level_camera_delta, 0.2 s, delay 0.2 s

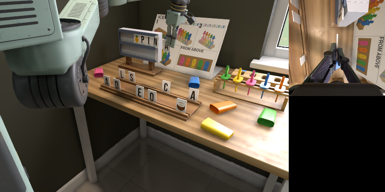R 119 240 944, -12 97 21, 60 -10 80, 2. Camera 426, -1 48 88, 100 2 0

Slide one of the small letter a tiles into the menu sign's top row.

R490493519493497511498
